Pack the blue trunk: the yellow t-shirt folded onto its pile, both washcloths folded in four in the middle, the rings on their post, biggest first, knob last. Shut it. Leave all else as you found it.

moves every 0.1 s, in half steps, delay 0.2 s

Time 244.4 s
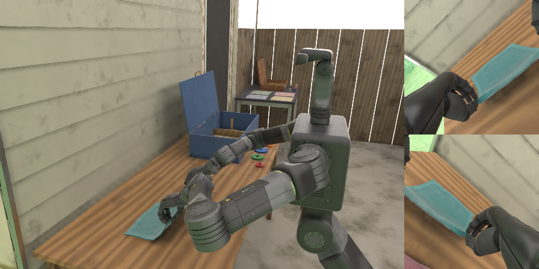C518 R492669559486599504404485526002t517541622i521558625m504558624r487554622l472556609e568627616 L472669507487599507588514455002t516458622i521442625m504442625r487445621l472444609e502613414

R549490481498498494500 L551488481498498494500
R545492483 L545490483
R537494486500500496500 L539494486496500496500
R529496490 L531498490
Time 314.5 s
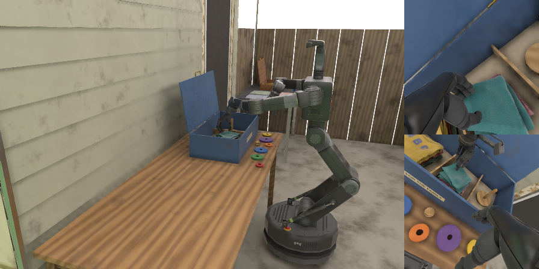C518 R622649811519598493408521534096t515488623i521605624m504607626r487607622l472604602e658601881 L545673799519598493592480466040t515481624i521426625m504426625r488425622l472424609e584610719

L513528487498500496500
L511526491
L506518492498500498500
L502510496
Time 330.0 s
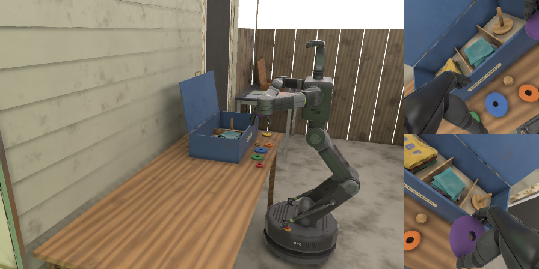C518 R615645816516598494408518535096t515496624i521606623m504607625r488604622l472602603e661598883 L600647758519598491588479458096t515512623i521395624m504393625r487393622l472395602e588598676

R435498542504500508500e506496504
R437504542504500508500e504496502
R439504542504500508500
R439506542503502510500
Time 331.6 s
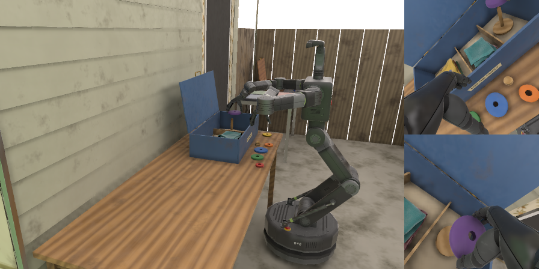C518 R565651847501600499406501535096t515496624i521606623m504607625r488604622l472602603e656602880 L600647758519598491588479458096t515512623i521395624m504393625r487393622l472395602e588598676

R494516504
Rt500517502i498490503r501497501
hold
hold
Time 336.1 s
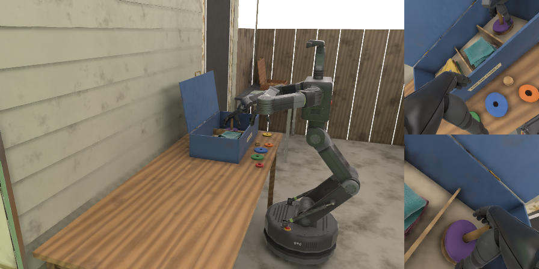C518 R561680849500600500406500535096t515488622i521610622m504609624r488608621l473603603e654615875 L600647758519598491588479458096t515512623i521395624m504393625r487393622l472395602e588598676

Rl500502498
hold
Ri500500501
hold
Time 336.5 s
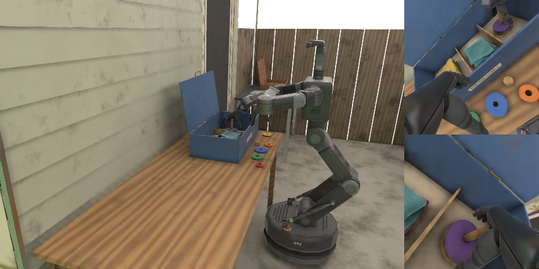C518 R561680849500600500406500535096t515484621i521610621m504610623r488611620l472607601e654615875 L600647758519598491588479458096t515512623i521395624m504393625r487393622l472395602e588598676

Rl500502499
R502494500 L502506500
R502484500 L504514500500500502500
R502470500t500501500i500499500r500499500 L506526500502498504500
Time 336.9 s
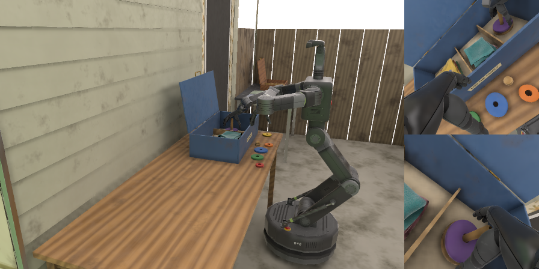C518 R561680849500600500406500535096t515484621i521610622m504610623r488611620l472606601e654615875 L600647758519598491588479458096t515512623i521395624m504393625r487393622l472395602e588598676

R502456498l499501499 L508538500504498506500
R500440498t500502501i500498501m500499500r500498501l500499501e499466510 L510552499504498508500
R500428498t500506502i500496502m500498500 L510560499503496510500e502534504
R504424498t500503502i500497502m500496502r500497502l500498501 L508566498505496510500e506536504
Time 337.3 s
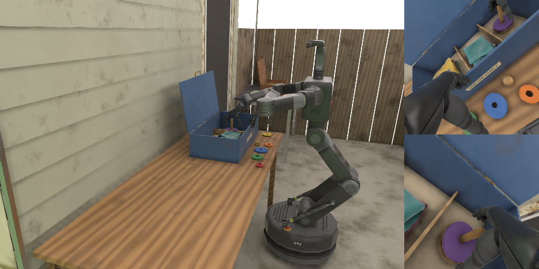C518 R562673849500600500406500535096t515485621i521609622m504610623r488610620l472607601e655613876 L601653758516598493589482459096t515512623i521395624m504393625r487393622l472395602e588601677

R508424498t500503501m500499501 L508566500505496510500
R518430497500500498500t500498500i500499501r500498501l500498501 L508568498505496510500
R532436494498500496500t501500500m500501500r500498500 L508568498505494510500
R549444491498500496500t500504501i500497501m500498500r500496500l500498501 L506568498503494510500
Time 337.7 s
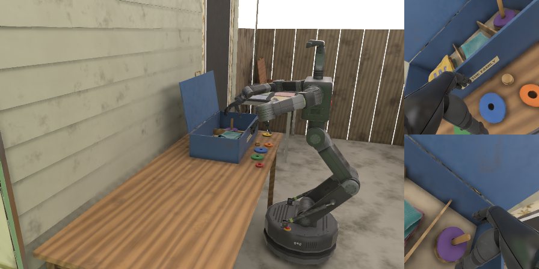C518 R562658849500600500406500535096t515488623i521605624m504608625r488607622l472604602e655605878 L602666758509599496591490461096t515512623i521395624m504393625r487393622l472395602e589609677

R565454490498500496500t500502501i501500500m500498501r500498500l500501500 L504568498503494512500
R573464490498500496500t500503501i500498501m500495501r500497500l500500501 L504566500503496510500e510540507
R575476491498500494500t500502501i500498501 L504566500504498506500e510534505
R575486493496500492500t500504501i500497501m500495500r500497500l500497502 L502564500502498504500e510530505
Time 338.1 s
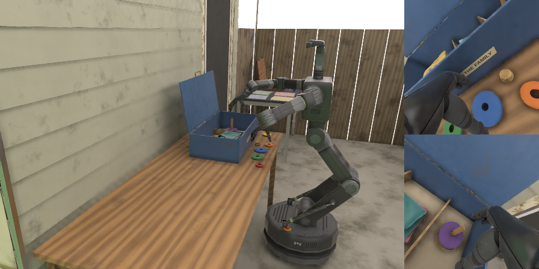C518 R572648847502600499406502535096t515490623i521604625m504606625r488604622l472604602e660601882 L603679758502600499593497464096t515512623i521395624m504393625r487393622l472395602e591618678

R577490493496500492500t500507502i500496501m500500501l500498501 L500558498e510526503
R577492493496500492500t500503500i500501500m500498500r500498500l500498501 L500548498
R579496493498500492500t500501500i500503499m500499500 L502536500
R581498493498500492500t500505501i500502500m500497500r500498500l500498501e549490521 L502524500t500498500i500502500m500503500r500502500l500502501
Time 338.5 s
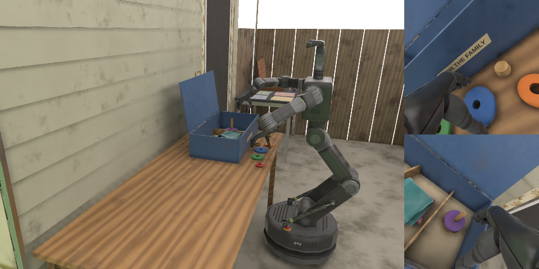C518 R587644845506600497407506535091t515495625i521598627m504603626r488601622l472601604e668598887 L603690758500600500594500465096t515512623i521395624m504393625r487393622l472395602e593625679

R581498493496500494500t500500499i500500499m500498499l500502499e549490517
R579500493496500492500m500497500e549492517 Li500503501r500504500l500503502
R577504493496500492500t500499500i500502500m500500499l500501500e549496515 Lt500498501m500503500
R575510493498500492500t500507501i500497501m500497501r500499500l500497502 Lt500496501i500504501m500501500r500504500
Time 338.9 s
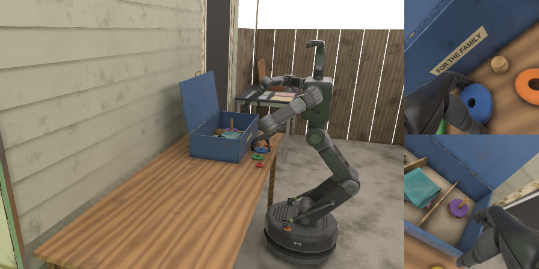C518 R603644844510599496407511535087t515498625i521599626m504600625r488599622l472600604e678597891 L603694758500600500594500465096t515510623i521397624m504396625r487395622l472397603e594627679

R575514493496500492500t499500500i500498500m500499500 Lt500491502i500506501m500501500r500503500l500502501
R571518490496500492500t500499499 Lt500496500i500503500m500503500r500501500
R565520492496500492500 Lt500498500m500501500r500505500l500504502
R553518493 Lt500493501i499504501m500503500
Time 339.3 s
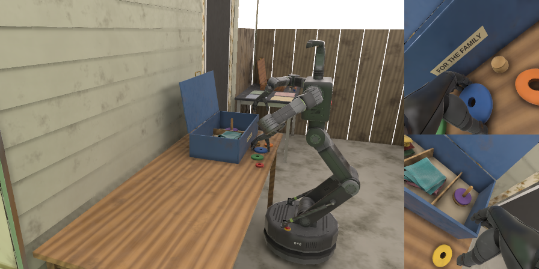C518 R618645842515599494408516535083t515499625i521597626m504598625r488599622l472598606e687597893 L603694758500600500594500465091t515505625i521401625m504397625r487399622l472400604e594627679

R540514496498498496500t500499500 Lt500485503i499508502m500504501
R524510497 Lt500483503i499509502
R510506499500500496500 Lt500483502i500511502m500506501r500501500l500501501
Lr500502500l500502501
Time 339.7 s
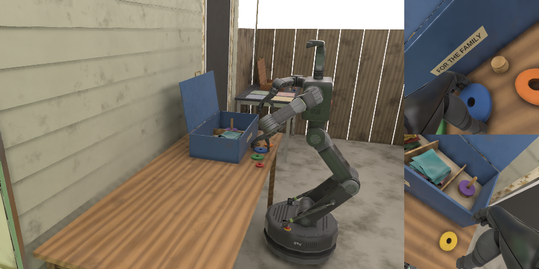C518 R628648841518598493408520534087t515496624i521598625m504598625r488598622l472598606e695597895 L603694758500600500594500465087t515503625i521401626m504399625r487404622l472403606e594627679

Lr500503500
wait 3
R500502498
R498504498
hold
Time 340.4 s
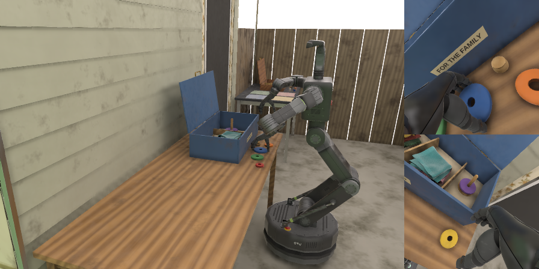C518 R628648841520598493409521535087t515496624i521598625m504598625r488598622l472598606e695598895 L603694758500600500594500465086t515502625i521402626m504400626r487404622l472405607e594627679

hold
hold
L500492500
L500480500
L498462500500500498500
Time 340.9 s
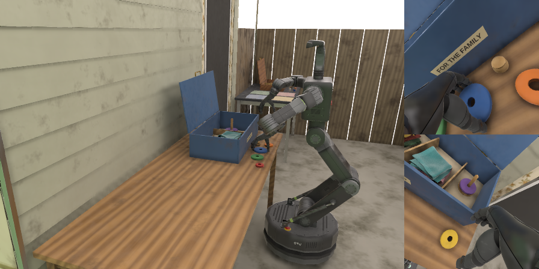C518 R628649841520598493409521535087t515496624i521598625m504598625r488598622l472598606e695598895 L603694758500600500594500465086t515502625i521402626m504400626r487404622l472405607e594627679

L498450500
L500436500e486464499
L500428500498502496500
L498422502496502494500
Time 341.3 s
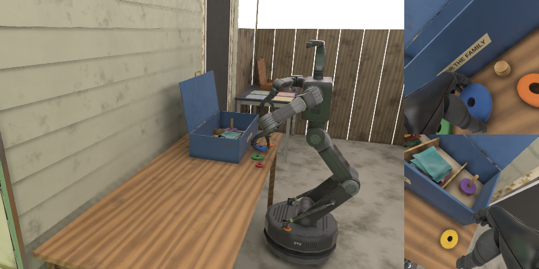C518 R628649841520598493409521535087t515496624i521598625m504598625r488598622l472598606e695598895 L603688758501600500594499465086t515502625i521402626m504400626r487404622l472405607e593624679

L496424504496502492500
L496424506497502490500
L496424508497502490500e484448507
L493422510495504490500e483446513
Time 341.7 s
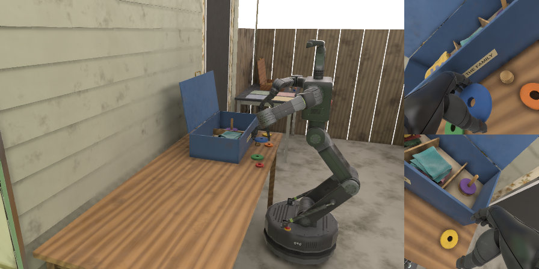C518 R628649841520598493409521535087t515496624i521598625m504598625r488598622l472598606e695598895 L603673758504600498593495464086t515502625i521402626m504400626r487404622l472405607e590616679

L493422516495506490500e483444515
L491424521495508488500e485448519
L488430529495508488500e484452525
L484448537496510492500
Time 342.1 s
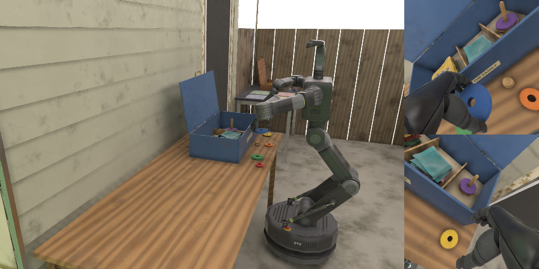C518 R628649841520598493409521535087t515496624i521598625m504598625r488598622l472598606e695598895 L602658760511599495592488462086t515502625i521402626m504400626r487404622l472405607e587606680

L479464547500510498500
L472478556502512500500
L468482568502512502500
L463486574502514504500
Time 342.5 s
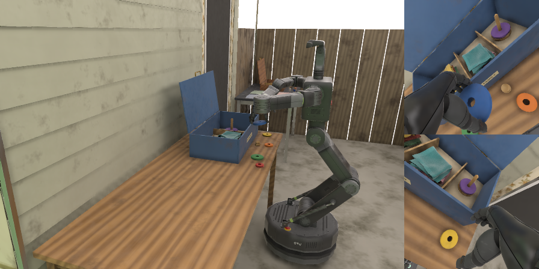C518 R628649841520598493409521535087t515496624i521598625m504598625r488598622l472598606e695598895 L599646767516598492588482457086t515502625i521402626m504400626r487404622l472405607e585599686

L463490576502512504500
L465496574504512504500
L468500572504510504500
L470502570504510506500e495496552
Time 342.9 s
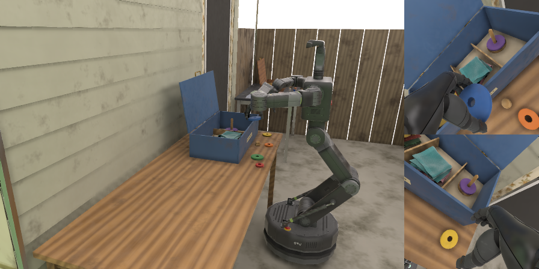C518 R628649841520598493409521535087t515496624i521598625m504598625r488598622l472598606e695598895 L592643781514599491584483449086t515502625i521402626m504400626r487404622l472405607e582598697

L472502568504508506500e497494552
L472504568506508506500
L472504570506508504500
L470506568506508504500
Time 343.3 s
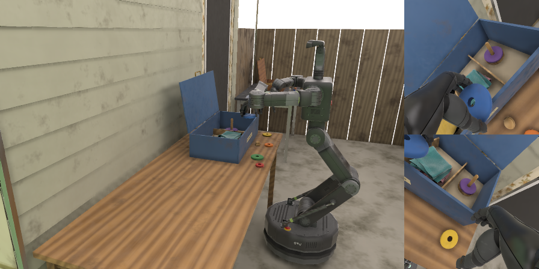C518 R628649841520598493409521535087t515496624i521598625m504598625r488598622l472598606e695598895 L586643795510599492581487443086t515502625i521402626m504400626r487404622l472405607e581597708

L470506568504508506500
L470506568504508506500
L472506570504508506500
L472508568506506504500
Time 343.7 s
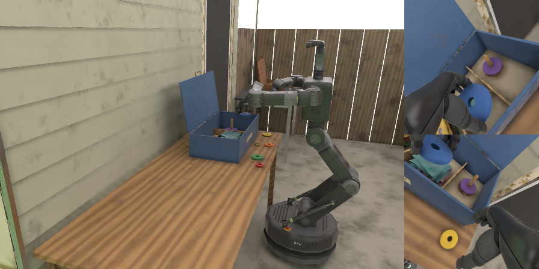C518 R628649841520598493409521535087t515496624i521598625m504598625r488598622l472598606e695598895 L580644809507600494578491438086t515502625i521402626m504400626r487404622l472405607e582598718

L470510568506506504500
L468510568504506504500e515498553
L468512568504508504500
L468514568504508504500t500485501i499511501m501505500r500503501
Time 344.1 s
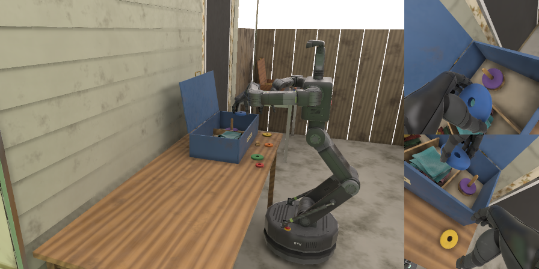C518 R628649841520598493409521535087t515496624i521598625m504598625r488598622l472598606e695598895 L574645823504600497575495434086t515502625i521402626m504400626r487404622l472405607e584600729

L468518566504508504500
L470522564504506504500
L472526560504506504500
L475530553r500501500
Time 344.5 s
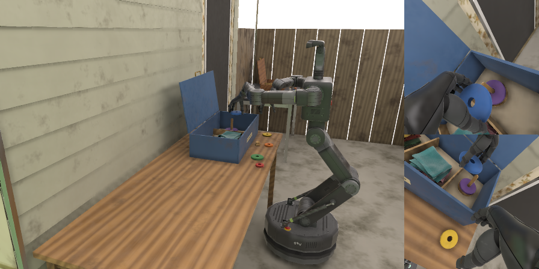C518 R628649841520598493409521535087t515496624i521598625m504598625r488598622l472598606e695598895 L568648837502600498572497430086t515503625i521403626m504400626r487405622l472405607e588600741

L479532543
L486530531
L491524521
L493512510
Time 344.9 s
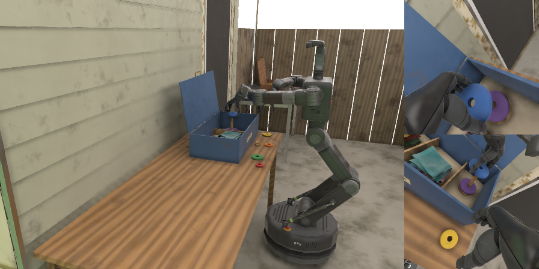C518 R628649841520598493409521535087t515496624i521598625m504598625r488598622l472598606e695598895 L563654848500600499570499428086t515503625i521403626m504401626r487405622l472405607e595603753

hold
hold
hold
hold
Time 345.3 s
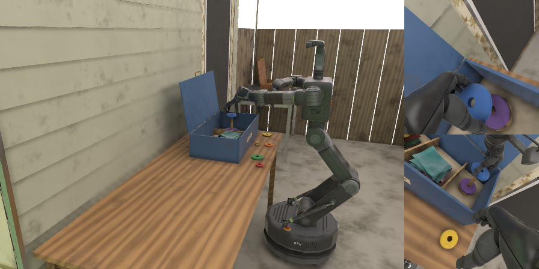C518 R628649841520598493409521535087t515496624i521598625m504598625r488598622l472598606e695598895 L561657851500600499570499428086t515503625i521403626m504401626r487405622l472405607e598605757

hold
L500500496
hold
hold
L502500496
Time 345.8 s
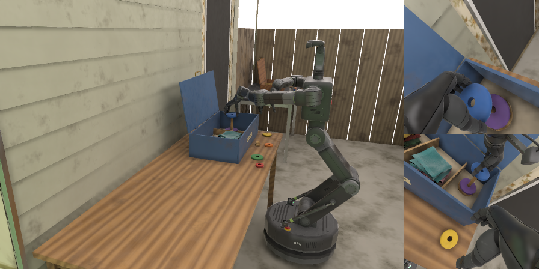C518 R628649841520598493409521535087t515496624i521598625m504598625r488598622l472598606e695598895 L561657851500600500570500428086t515503625i521403626m504401626r487405622l472405607e598605757

hold
hold
L500504498
L502506498
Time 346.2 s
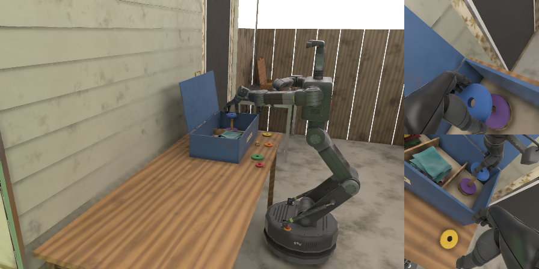C518 R628649841520598493409521535087t515496624i521598625m504598625r488598622l472598606e695598895 L561657851500600500570500428086t515503625i521403626m504401626r487405622l472405607e597605757

L504512498
L504514498
L502518498
L500520498
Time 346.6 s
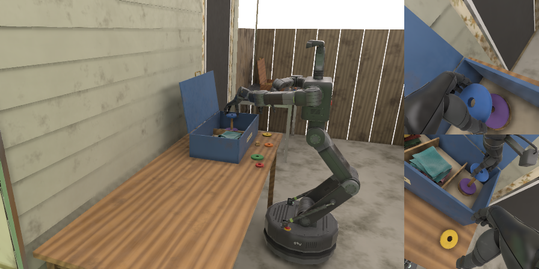C518 R628649841520598493409521535087t515496624i521598625m504598625r488598622l472598606e695598895 L562658851500600500570500429086t515503625i521403626m504401626r487405622l472405607e597605757

L500522498
L500524498
L500520498
L500518498
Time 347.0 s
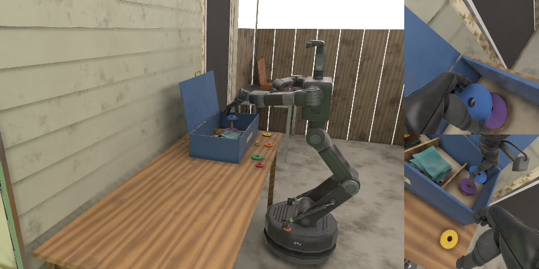C518 R628649841520598493409521535087t515496624i521598625m504598625r488598622l472598606e695598895 L562662851500600500570500429086t515503625i521403626m504401626r487405622l472405607e598608757

L500512498
L502510498
Lt501484502m500504500r501501500
hold
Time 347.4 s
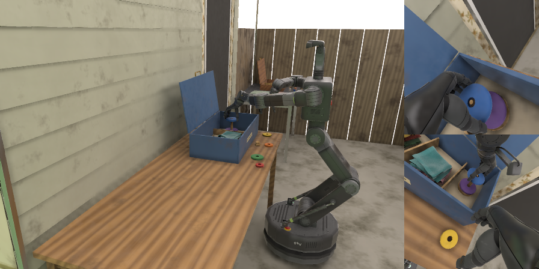C518 R628649841520598493409521535087t515496624i521598625m504598625r488598622l472598606e695598895 L562665851500600500570500429086t515503625i521403626m504401626r487405622l472405607e599609757

hold
L500506498
L500514498
L500524498
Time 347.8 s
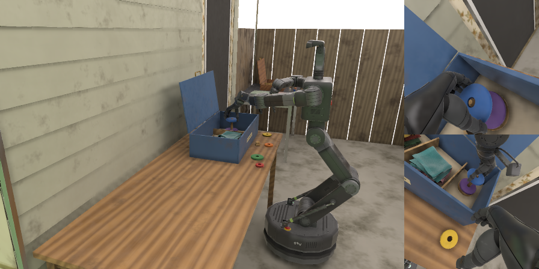C518 R628649841520598493409521535087t515496624i521598625m504598625r488598622l472598606e695598895 L562666851500600500570500429086t516503625i521403626m504401625r488405622l472405607e599610757

L500530498
L500536498
L500540496e508514504
L500540496e510514505
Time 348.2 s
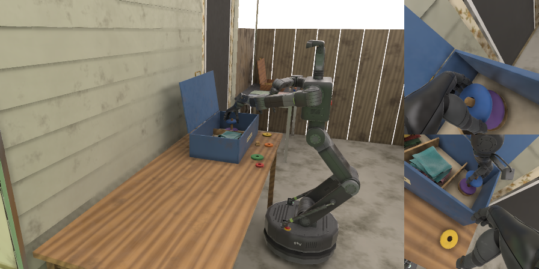C518 R628649841520598493409521535087t515496624i521598625m504598625r488598622l472598606e695598895 L562670851500600500570500428086t516503625i521403626m504401625r488405622l472405607e600612758

L500536498e512512507
L502528498
L502520498
hold
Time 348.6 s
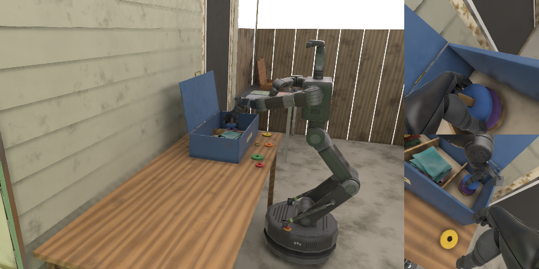C518 R628649841520598493409521535087t515496624i521598625m504598625r488598622l472598606e695598895 L562678851500600500570500429086t516503625i521403626m504401625r488405622l472405607e602615759

L498504498t500489501i500507501m500503500r500501500
Lt500496501i500502501m500501500
Lt500501500i500499500m500499500r500499500
Lt500501500i500499500m500499500r500498500l500499499
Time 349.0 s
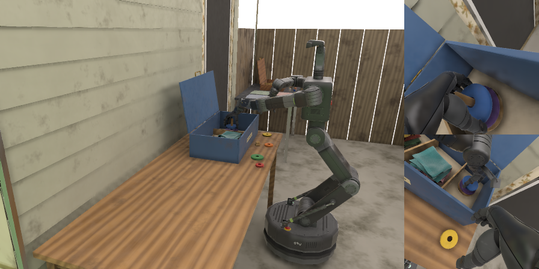C518 R628649841520598493409521535087t515496624i521598625m504598625r488598622l472598606e695598895 L562680851500600500570500429087t516503625i521403626m504400625r488405622l472405607e603616760

Lt500501500i500498500m500498500r500497500l500498499
Lt500501500m500498500l500497499
Lt500503500i500497500r500494500l500493497
Ll500493496
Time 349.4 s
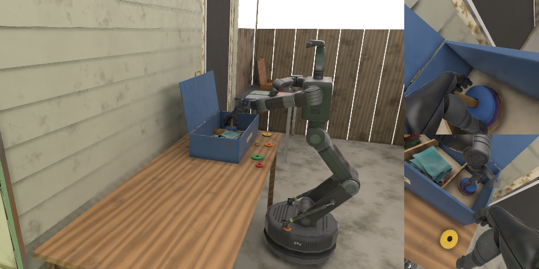C518 R628649841520598493409521535087t515496624i521598625m504598625r488598622l472598606e695598895 L562680851500600500570500429091t516505625i522400626m504399625r488403622l472406607e603616760

Lt500504499i500497499m500498500r500494500l500494497
Lt500504499i499497499m500497500r500496499l500496498
hold
Li500497499
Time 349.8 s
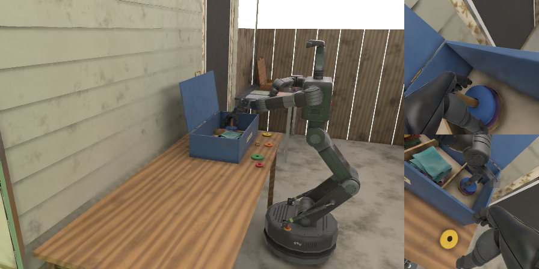C518 R628649841520598493409521535087t515496624i521598625m504598625r488598622l472598606e695598895 L562680851500600500570500429096t516508624i521398625m504397625r488396622l473399604e603616760

Lr500499500
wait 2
L502488498
L502474498
L500452498
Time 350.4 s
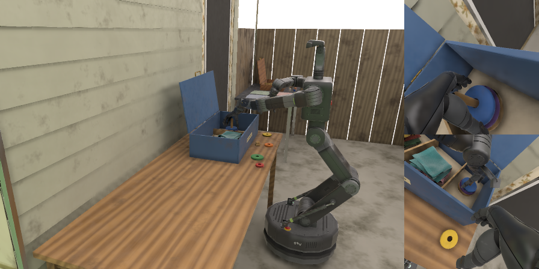C518 R628649841520598493409521535087t515496624i521598625m504598625r488598622l472598606e695598895 L562680851500600500570500429096t516511623i521395625m504395625r488394621l472397603e603616760

L500438498
L502420496
L502410492
L505414484500498500500e474454474
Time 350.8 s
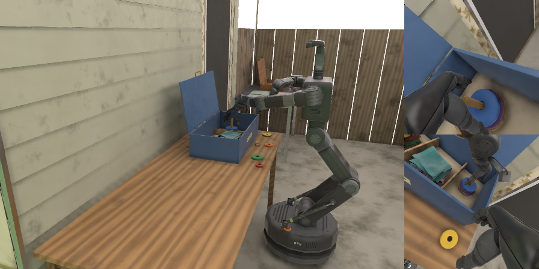C518 R628649841520598493409521535087t515496624i521598625m504598625r488598622l472598606e695598895 L562670851500600500570500429096t516511623i521395625m504395625r488394621l472397603e600612758

L508428472500496498500e470458466
L511444451498494498500
L510456430498492498500
L512462411498492498500
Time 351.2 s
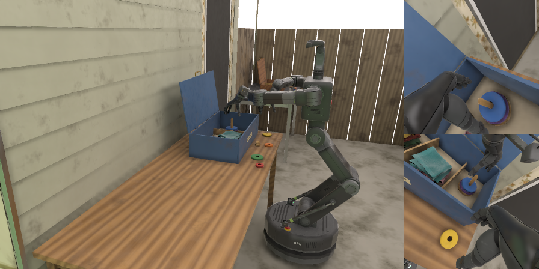C518 R628649841520598493409521535087t515496624i521598625m504598625r488598622l472598606e695598895 L563654848500600500571500430096t516511623i521395625m504395625r488394621l472397603e595604753

L514470399498492496500
L514476395498490496500e464484402
L514484397496490496500
L514490401496490496500
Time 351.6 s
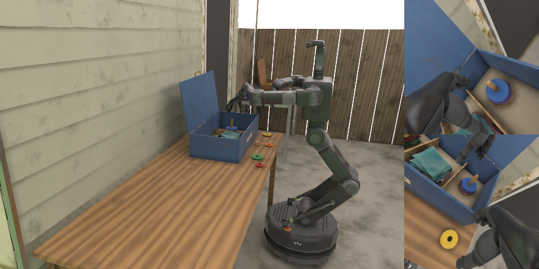C518 R628649841520598493409521535087t515496624i521598625m504598625r488598622l472598606e695598895 L565647831501600499575498434096t516511623i521395625m504395625r488394621l472397603e587600738

L512492403496490496500r500501500
L512494405496490496500i500501500
L510496404496492496500i500501500
L512496405498492496500t500495501i500503501m500502500e499494420
